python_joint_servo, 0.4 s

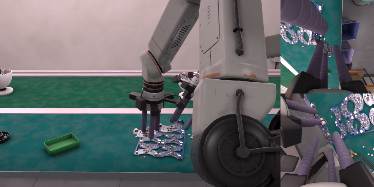R joints 109 -7 60 65 138 63 -72, 577 268 149, -23 51 -83, 97 21 -13, 50. L joints 146 -5 -18 111 31 -39 -104, 562 361 120, 7 5 -100, -99 -9 -7, 33. Torso joints 664. Camera -307 362 616, 92 3 -38, 3 -100 -1
right.servo_j([1.897, -0.114, 1.047, 1.133, 2.411, 1.105, -1.261])
right.gripper.move(0.050)
left.servo_j([2.544, -0.082, -0.316, 1.943, 0.548, -0.686, -1.822])
left.gripper.move(0.033)
torso.move(0.664)

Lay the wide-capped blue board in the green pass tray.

right.servo_j([1.881, -0.126, 1.046, 1.127, 2.407, 1.087, -1.251])
left.gripper.move(0.024)
